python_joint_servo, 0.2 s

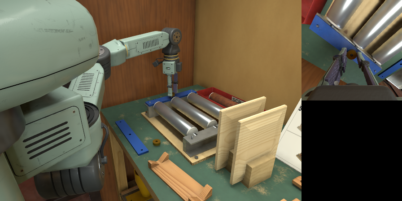R joints -52 108 96 61 71 94 -119, 824 228 94, 0 1 -100, -94 -35 0, 28. Torso joints 611. Base. Camera 104 -343 477, 65 64 -42, 68 -73 -6
arm.servo_j([-0.906, 1.890, 1.683, 1.067, 1.243, 1.632, -2.081])
arm.gripper.move(0.028)
torso.move(0.611)
base.move(0.000, 0.000, 0.000)

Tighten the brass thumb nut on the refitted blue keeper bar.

arm.servo_j([-0.911, 1.870, 1.646, 1.072, 1.279, 1.649, -1.574])
arm.gripper.move(0.000)
